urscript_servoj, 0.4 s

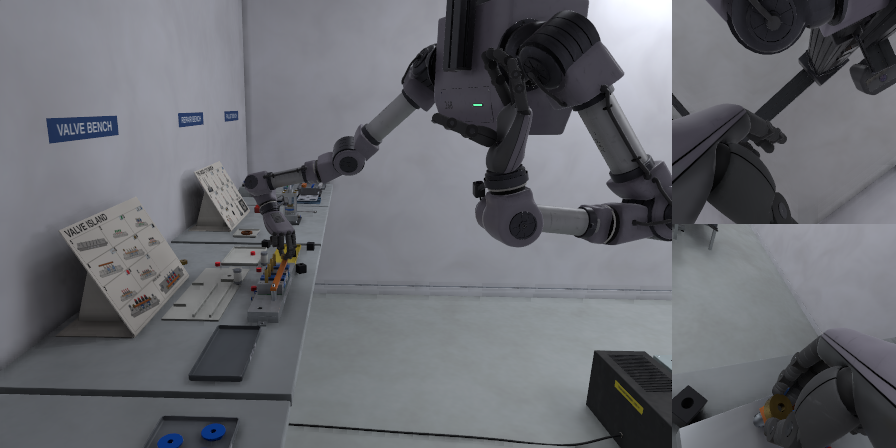R joints 31 31 40 51 -104 -137, 394 -498 86, -1 -2 -100, -40 92 -1, 21, tips 15 29 124, 22 65 126, 5 65 126, -11 40 66, -27 38 59. L joints -40 11 137 7 69 5, 244 278 573, 76 -18 62, 61 -13 -78, 96, tips 15 12 123, 26 -105 124, 5 -106 125, -16 -106 122, -40 -102 103. Torso joints 668. Base. Camera 634 948 545, -26 -93 -24, -96 27 1
servoj([0.5384, 0.5477, 0.7002, 0.8947, -1.8189, -2.3908]) # right
rq_move(199) # right
set_thumb([0.015, 0.029, 0.124]) # right
set_index([0.022, 0.065, 0.126]) # right
set_middle([0.005, 0.065, 0.126]) # right
set_ring([-0.011, 0.040, 0.066]) # right
set_little([-0.027, 0.038, 0.059]) # right
servoj([-0.7007, 0.2007, 2.3985, 0.1291, 1.2021, 0.0790]) # left
rq_move(0) # left
set_thumb([0.015, 0.012, 0.123]) # left
set_index([0.026, -0.105, 0.124]) # left
set_middle([0.005, -0.106, 0.125]) # left
set_ring([-0.016, -0.106, 0.122]) # left
set_little([-0.040, -0.102, 0.103]) # left
set_torso([0.668])
set_base([0.000, 0.000, 0.0000])

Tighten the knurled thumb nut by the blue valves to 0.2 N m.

servoj([0.0942, 0.7486, 1.2162, 1.4010, -1.3059, -1.5016]) # right
rq_move(245) # right
set_thumb([0.016, 0.043, 0.120]) # right
set_index([0.022, 0.058, 0.124]) # right
set_middle([0.005, 0.055, 0.122]) # right
set_ring([-0.011, 0.040, 0.061]) # right
set_little([-0.027, 0.038, 0.056]) # right
servoj([-0.6972, 0.1954, 2.3979, 0.1265, 1.1998, 0.0824]) # left
set_base([0.000, 0.000, 0.0001])
